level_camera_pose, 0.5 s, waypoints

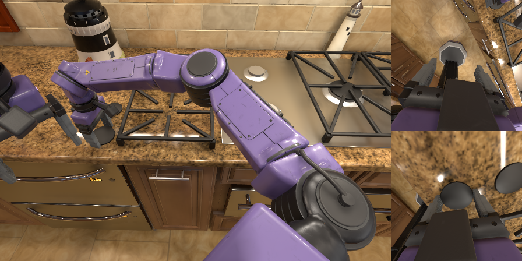R -299 530 437, 0 100 0, 20 0 98, 76. L -251 294 200, 0 100 0, 73 0 69, 94. Camera 543, 0 76 65, 100 0 0
R425633359500600500520500598076 L437574300500600500573500569094

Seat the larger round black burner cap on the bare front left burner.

R426621359500600500521500598066
